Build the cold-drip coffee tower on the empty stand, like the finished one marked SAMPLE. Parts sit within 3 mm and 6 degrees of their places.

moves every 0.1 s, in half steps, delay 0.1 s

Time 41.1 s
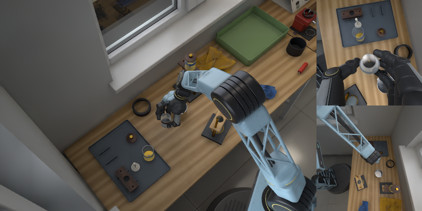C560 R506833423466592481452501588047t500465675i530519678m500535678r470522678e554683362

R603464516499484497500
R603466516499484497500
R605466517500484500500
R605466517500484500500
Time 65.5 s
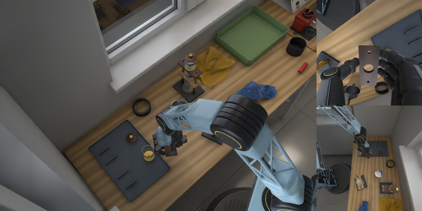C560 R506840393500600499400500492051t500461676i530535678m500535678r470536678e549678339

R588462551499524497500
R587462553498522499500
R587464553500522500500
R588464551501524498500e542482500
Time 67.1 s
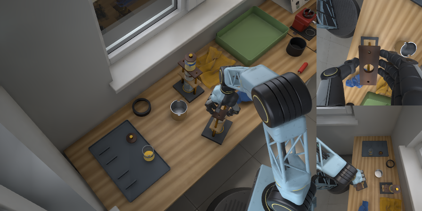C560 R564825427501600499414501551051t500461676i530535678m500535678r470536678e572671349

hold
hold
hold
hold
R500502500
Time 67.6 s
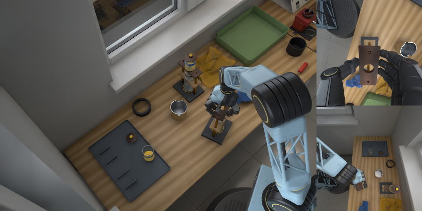C560 R564825427501600499414501551051t500461676i530535678m500535678r470536678e572671349

R500506500
R498510499
R498510499502502501500
R499510497
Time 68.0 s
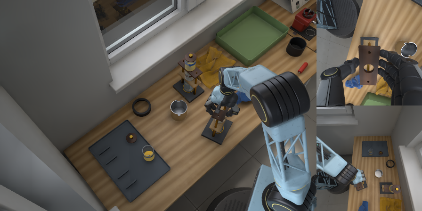C560 R564827427500600499414501551051t500461676i530535678m500535678r470536678e571671350

R501510498
R500512500
R499512502
R500512500
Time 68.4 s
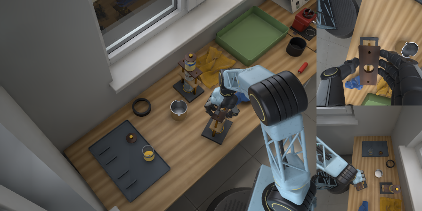C560 R564829427500600499414501551051t500461676i530535678m500535678r470536678e570672352

R500512500
R500510500
R500510500
R500508500
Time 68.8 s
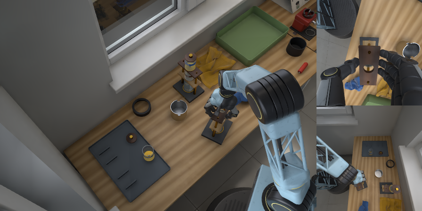C560 R564832427500600499414501551051t500461676i530535678m500535678r470536678e569673354

hold
hold
Rt500513498m500492499r500493499
Rt500506499i500497499m500497499r500497499
Rt500500499i500501500m500501500r500501500
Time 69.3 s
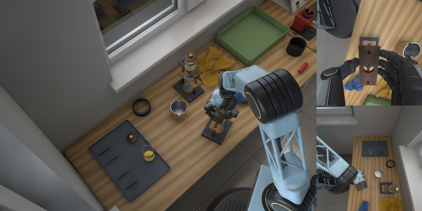C560 R563832427500600499414500551053t500460676i530536678m500536678r470537678e568673354

Rt500499500
Ri500501500m500501500r500501500
Rt500499500i500501500m500501500r500501500
Rt500499500i500502500m500502500r500502500
Rt500497500i500503500m500503500r500503500
hold
Rt500498500i500503500m500503500r500502500
Rt500500501m500501500
R500482500t500498500i500504500m500503500r500503500
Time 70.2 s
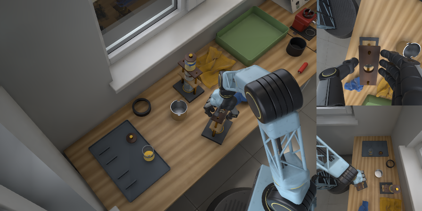C560 R563832427500600499414500551060t500457676i530540678m500540678r470540678e568673354

R500460500t500499500i500501500m500501500r500501500e513486468
R493436496501506503500t500496500i500504500m500504500r500504500
R484422492500516504500t500496500i500504500m500505500r500504500
R462442486498524508500i500504500r500504500
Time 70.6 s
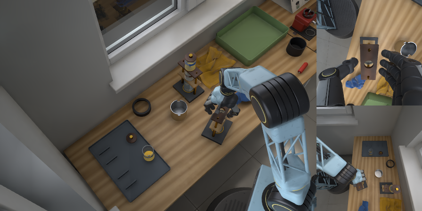C560 R562822426499600500416499554064t500455676i530543678m500543678r470543678e575669345

R433480476497528510500
R412514468497528510500m500501500
R407528464498528508500
R408532463498526508500
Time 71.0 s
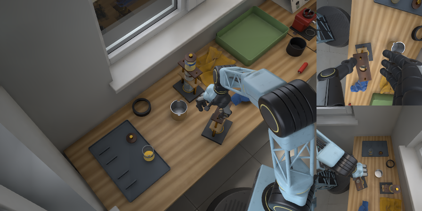C560 R545820420492600499431495572070t500452676i530545678m500546678r470545678e572669341

R407532464497524510500
R409532466497524512500
R410532464495526511500
R408532463497526510500
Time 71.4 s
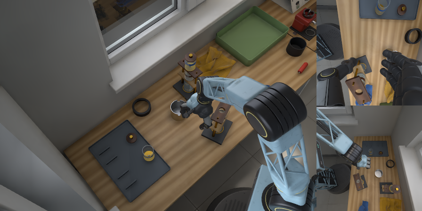C560 R528826413486599499444493582070t500452676i530546678m500546678r470545678e563672341

R407532464497524510500e452520494
R407532464495524511500e452522494
R409532465495526511500
R409532466494526510500
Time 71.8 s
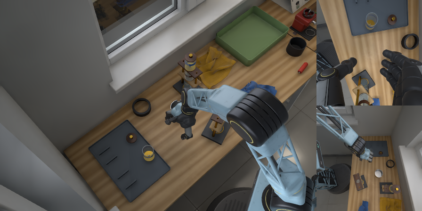C560 R507833406480598499461493592070t500452676i530546678m500546678r470545678e552676339

R409532465494524510500
R406532466494524510500
R407532464494524510500
R416542468493524512500
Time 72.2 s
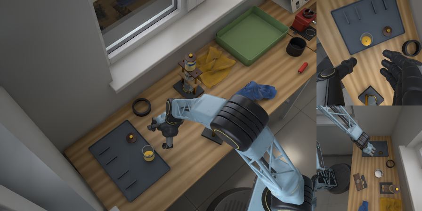C560 R488840398474597499479496598070t500452676i530546678m500546678r470545678e542682338

R429554474493526512500
R453556485494522510500
R476548493496516507500e476526532
R497530498497508505500e488514523
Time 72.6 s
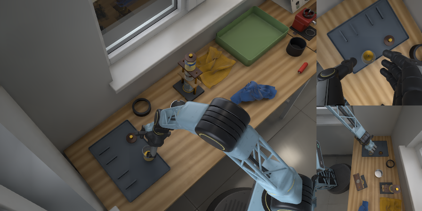C560 R474850393468595499496500600070t500452676i530546678m500546678r470546678e534689343

R502512501
hold
hold
hold
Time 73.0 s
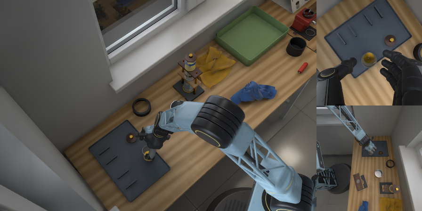C560 R474853393466594499499501600070t500452676i530546678m500546678r470546678e534689345

R500520500
R500542500
R499556502
R502554501t500502500i500498500m500498500r500498500
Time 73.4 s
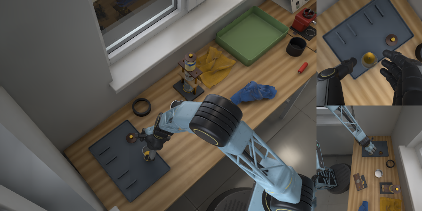C560 R474859393466594499499501600070t500452676i530546678m500546678r470546678e531694350

R503544499t500505500i500495500m500495500r500495500
R500534500
R500516500t500505500i500495500m500495500r500495500
Rt500505500i500495500m500495500r500495500
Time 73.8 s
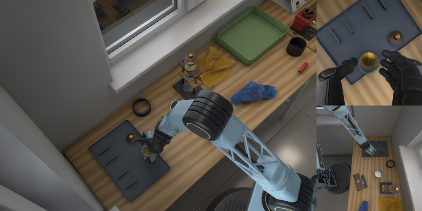C560 R474868393466594499498501600063t500456676i530542678m500542678r470542678e528698355

Rt500505500i500495500m500495500r500495500
R500500500t500505500i500495500m500495500r500495500
Rt500505500i500495500m500499500r500495500
Rt500500499i500495500r500495500
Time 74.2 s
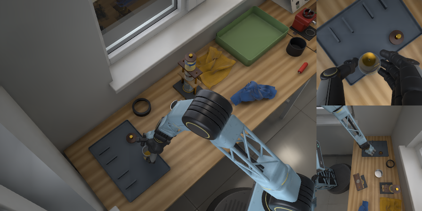C560 R474868393466594499498501600054t500460676i530535678m500538678r470535678e528698355

Rt500499500i500495500r500495500
Ri500495500r500495500
Ri500495500r500495500
Ri500495500r500495500
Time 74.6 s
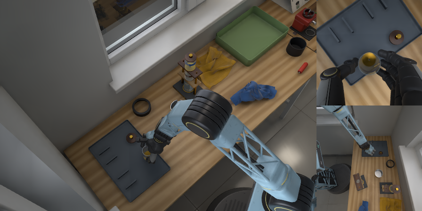C560 R474868393466594499498501600056t500459676i530530678m500539678r470530678e528698355

Ri500495500r500495500
Ri500495500r500495500
Ri500495500r500495500
Ri500495500r500501500
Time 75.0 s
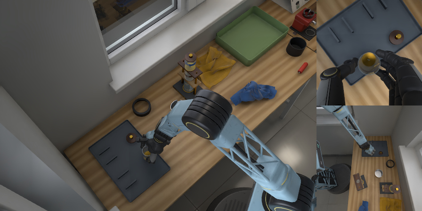C560 R474868393466594499498501600056t500459676i530525678m500538678r470525678e528698355

Rt500504499i500499500m500498500r500499500
Rt500509498i500499499m500496499r500497499
Rt500513497i500496498m500494499r500494498
Rt500513497i500495498
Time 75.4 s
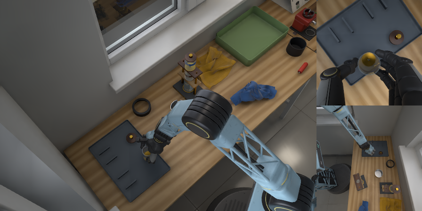C560 R474868393466594499498501600053t500461676i530524678m500537678r470525678e528698355

Ri500494498m500493499r500493498
hold
hold
R500478500
R502454501
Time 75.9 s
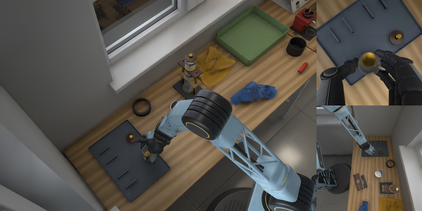C560 R474867393466594499499501600053t500461675i530524678m500537678r470524678e529697354

R510426503
R524412507e544448452
R547414519500498500500
R568428527
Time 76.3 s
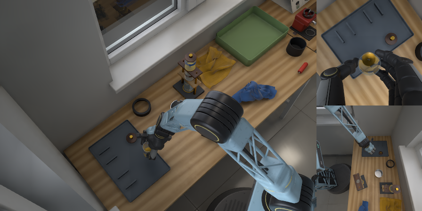C560 R479850395466594499498500600053t500461675i530524678m500537678r470524678e539686346

R581440535
R588446537498498499500
R588446537
R588446537
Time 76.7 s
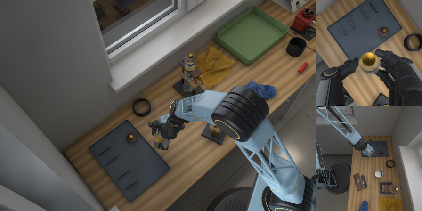C560 R497837402466594498497501600053t500461675i530524678m500537678r470524678e553677345

R586448536501498498500
R589448535
R588446537
R588446537498498499500
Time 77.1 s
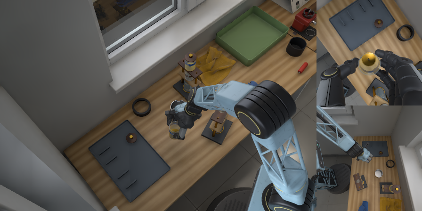C560 R513828409466594498496500600053t500461675i530524678m500537678r470524678e567671343

R586448536
R586448536
R588446537501498498500
R587446539501496498500
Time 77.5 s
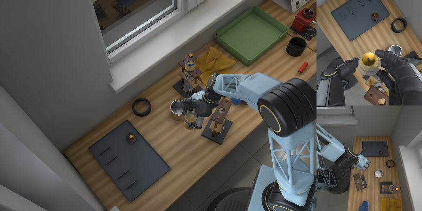C560 R532816416466594498495501600053t500461675i530524678m500537678r470524678e579666341

R587446539
R587448539
R588450537498498499500
R588460537
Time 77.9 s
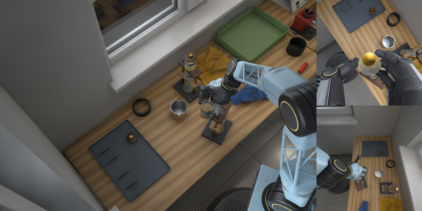C560 R553804425466594497493501600053t500461675i530524678m500537678r470524678e589664339

R580496534500498500500e494506522
R564534530501498498500
R536550517
R516546508501498498500
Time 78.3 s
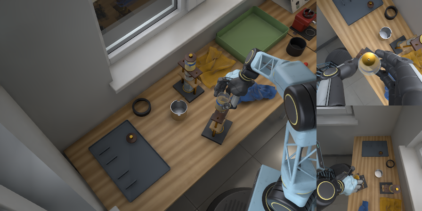C560 R566808431466594496492501600053t500461675i530524678m500537678r470524678e586666346

R504526500
R498508499500500500500
hold
hold
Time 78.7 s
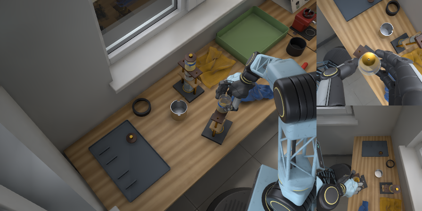C560 R567811431466594496491501600053t500461675i530524678m500537678r470524678e584667349

hold
hold
R498502499502500497500
R499504497503500495500
R498508496503500495500
